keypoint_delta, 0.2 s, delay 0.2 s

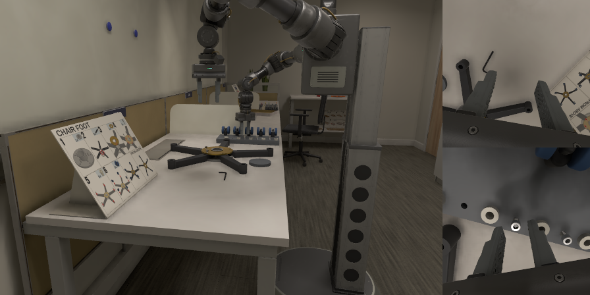R 144 360 1872, 0 100 0, 94 0 35, 30. L -44 97 1128, 0 100 0, -97 0 -23, 50. Base. Camera 429, 0 24 97, 100 0 0

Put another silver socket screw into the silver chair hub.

R500515500499499501499500501 L500500500
